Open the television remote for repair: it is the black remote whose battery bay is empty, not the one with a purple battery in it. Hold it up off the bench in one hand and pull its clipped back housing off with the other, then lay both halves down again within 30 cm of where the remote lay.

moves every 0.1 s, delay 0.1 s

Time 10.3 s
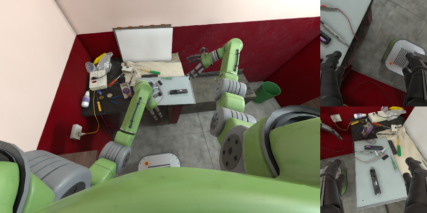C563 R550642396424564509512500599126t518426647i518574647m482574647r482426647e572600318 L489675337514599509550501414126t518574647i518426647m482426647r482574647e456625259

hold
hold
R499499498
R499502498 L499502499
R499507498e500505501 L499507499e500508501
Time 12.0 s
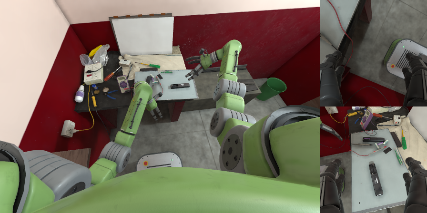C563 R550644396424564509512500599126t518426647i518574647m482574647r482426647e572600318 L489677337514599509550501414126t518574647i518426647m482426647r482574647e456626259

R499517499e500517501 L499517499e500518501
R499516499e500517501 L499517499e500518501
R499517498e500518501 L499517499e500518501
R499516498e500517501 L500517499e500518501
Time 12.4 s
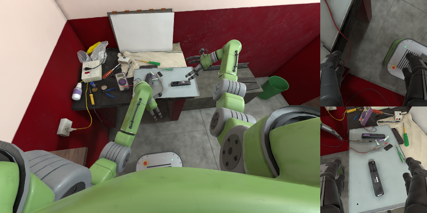C563 R550644396424564509512500599126t518426647i518574647m482574647r482426647e572600318 L489677337514599509550501414126t518574647i518426647m482426647r482574647e456626259

R500516498e500517501 L500517499e500518501
R500516499e500517501 L499517499e500518501
R499517499e500518501 L499518499e500518501
R499518499e500518501 L499518499e500519501
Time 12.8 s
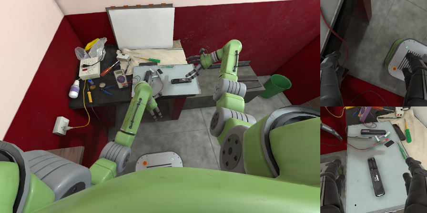C563 R550644396424564509512500599126t518426647i518574647m482574647r482426647e572600318 L489677337514599509550501414126t518574647i518426647m482426647r482574647e456626259

R499518498e500518501 L500518499e500519501
R499517498e500517501 L500517499e500518501
R499516499e500516501 L499517499e500517501
R499514499e500516501 L499515499e500517501
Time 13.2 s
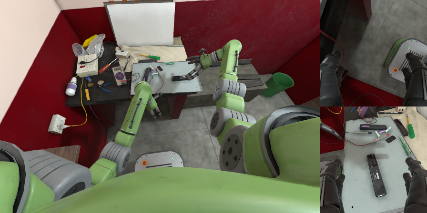C563 R550644396424564509512500599126t518426647i518574647m482574647r482426647e572600318 L489677337514599509550501414126t518574647i518426647m482426647r482574647e456626259

R499510499e500515501 L499511499e500516502
Re500509500 Le501509502
R499500498 L499501499
hold
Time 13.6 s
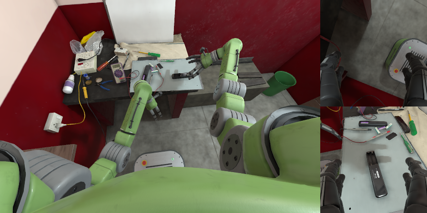C563 R550642396424564509512500599126t518426647i518574647m482574647r482426647e572600318 L489675337514599509550501414126t518574647i518426647m482426647r482574647e456626259

hold
hold
L500499499501500500500t500499500i500501500m500501500r500499500
Rt500506500i500494500m500494500r500506500 L501492495506503502500t500494500i500506500m500506500r500494500
Rt500512500i500488500m500488500r500512500 L501483490512505504500t500488500i500512500m500512500r500488500
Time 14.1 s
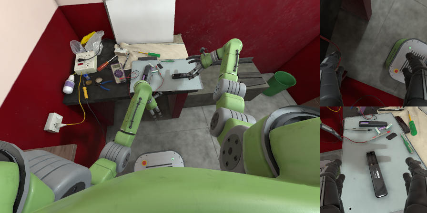C563 R550643396424564509512500599126t518426647i518574647m482574647r482426647e572600318 L490675337514599510550502413126t518573647i518427647m482427647r482573647e456626257

Rt500511500i500489500m500489500r500511500 L501472487517507505500t500489500i500512500m500512500r500488500
Rt500509499i500489499m500489499r500511499 L501463488522507506500t500491500i500511500m500511500r500489500
Rt500506500i500489500m500489500r500511500 L499456493525506505500t500494500i500511500m500511500r500489500
Rt500505500i500489500m500489500r500511500 L497451499526505503500t500495500i500511500m500511500r500489500
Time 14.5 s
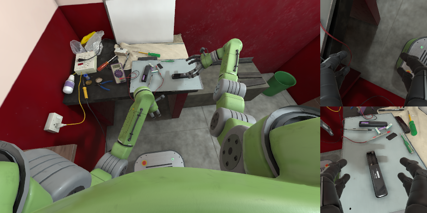C563 R550643396424564509512500599103t518440647i518559647m482559647r482441647e572600318 L490661334508593537540531414103t518560647i518441647m482441647r482559647e451628243

Rt500506500i500488500m500488500r500512500 L495450506527504501500t500495500i500511500m500511500r500489500
Rt500507500i500489500m500489500r500511500 L493450513527502499500t500493500i500511500m500511500r500489500
Rt500508500i500488500m500489500r500511500 L492451520527501498500t500492500i500511500m500511500r500489500
Rt500508500i500489500m500489500r500511500 L491453525527500498500t500491500i500512500m500512500r500488500
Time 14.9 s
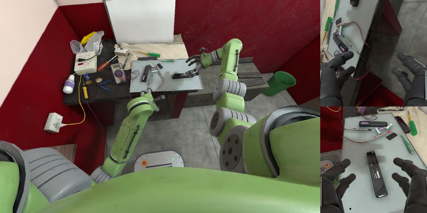C563 R550643396424564509512500599082t518448647i518545647m482545647r482455647e572600318 L488639339511572569536562430083t518553647i518454647m482454647r482546647e447630235

Rt500509500i500495500m500495500r500505500 L491455529527499498500t500491500i500510500m500510500r500490500e501510499
Rt500509500i500496500m500495500r500505500e500498500 L490456533526499498500t500491500i500505500m500505500r500495500e504510504
Rt500509500e500495501 L489458535526499499500t500492500i500503500m500503500r500497500e505510508
Rt500502500i500493499m500493499r500507499 L488459536527499500500t500499500
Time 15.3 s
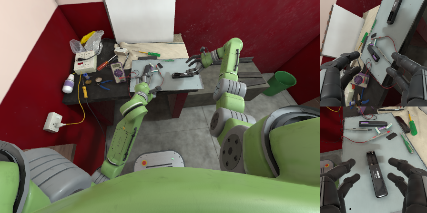C563 R550642396424564509512500599063t518458647i518538647m482538647r482462647e572598318 L484618352512541591539582458061t518541647i518464647m482464647r482536647e448632236

Rt500514497i500475494m500476494r500524494 L487463535528499501500t500492499i500516497m500516497r500484497
Rt500501500i500498500m500498500r500502500 L486463535528499503500t500498500i500501500m500501500r500499500
Rt500501500i500506501m500506501r500494501 L485466534528499505500t500495500
L483468533529499506500i500493501m500493501r500507501
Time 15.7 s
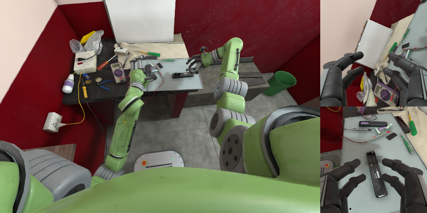C563 R550641396424564509512500599043t518466646i518525645m482526645r482474645e572598318 L479600368510503599536593494049t518536647i518471646m482471646r482529646e451635243

L482472531529500507500
L481475529528500508500
L480479526527500510500
L479482522527500511500
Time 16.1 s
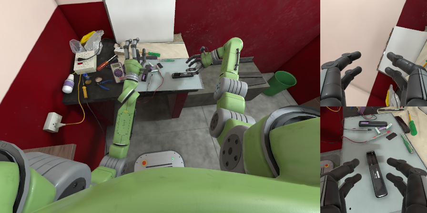C563 R550641396424564509512500599056t518464646i518536647m482536646r482464646e572598318 L473587381512464592526591532052t518534647i518466647m482466647r482534647e452636253

L477486517527501511500
L477490513526502511500
L476492509526503511500
L475493504526503511500
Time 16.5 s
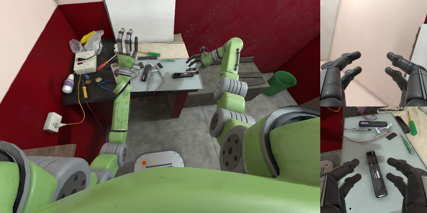C563 R550641396424564509512500599056t518464646i518536647m482536646r482464646e572598318 L464581388523434572513575565052t518534647i518466647m482466647r482534647e449635268

L473494497526504511500
L472495491526506510500
L471494486525508508500
L471491483524509506500
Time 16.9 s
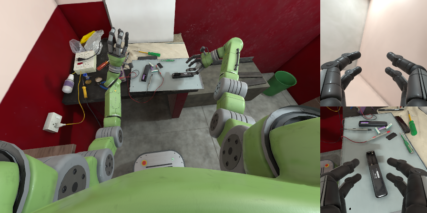C563 R550641396424564509512500599056t518464646i518536647m482536646r482464646e572598317 L454579385538417540509547588052t518534647i518466647m482466647r482534647e441629285

L474490483520508504500
L479489485515507502500
L488492490509505501500
hold
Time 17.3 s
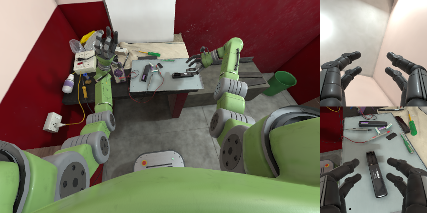C563 R550641396424564509512500599056t518464646i518536647m482536646r482464646e572598317 L444575378545412514517524596052t518534647i518466647m482466647r482534647e435621296

hold
hold
hold
hold
L499498497
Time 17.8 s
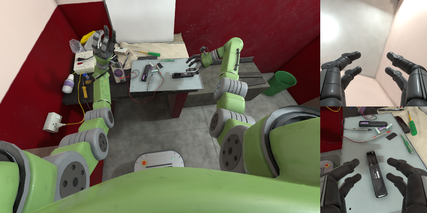C563 R550641396424564509512500599056t518464646i518536647m482536646r482464646e572598317 L444575378546412512518522596052t518534647i518466647m482466647r482534647e435620296

hold
hold
hold
R496506500
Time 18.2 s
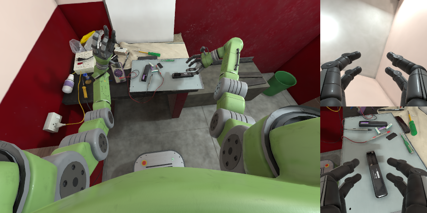C563 R550641396424564509512500599056t518464646i518536647m482536646r482464646e572598317 L444575378546412512518522596052t518534647i518466647m482466647r482534647e435620296

R491514501i500499500m500499500r500501500
R488520502501501499500t500504499i500494499m500494499r500506499
R487521502t500502500i500498500m500498500r500502500
R488520501t500506500i500491499m500492499r500508499
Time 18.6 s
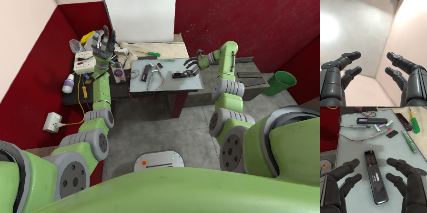C563 R546649397424564510512500599050t518466646i518532646m482532646r482468646e570601318 L444575378546412512518522596052t518534647i518466647m482466647r482534647e435620296

R491517501t500515497i500480495m500480495r500520495 L500499498
R493513500t500503500i500499500m500498500r500502500
R495508500t500498501
R497505498i500510503m500510503r500490503
